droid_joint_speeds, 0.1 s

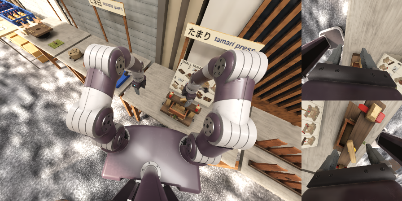R joints 1 13 32 106 0 29 -102, 396 -194 234, 0 0 -100, -98 -20 0, 86. L joints -8 7 44 90 0 39 -107, 421 139 259, 0 0 -100, 90 -43 0, 58. Torso joints 814. Base. Camera 7 8 872, 48 6 -88, 13 -99 0

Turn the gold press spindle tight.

[0.01, 0.00, 0.00, -0.01, 0.00, 0.01, 0.24, 0.52, 0.00, 0.00, 0.00, 0.00, 0.00, 0.00, 0.00, 0.39, 0.000, 0.000, 0.000, 0.00]
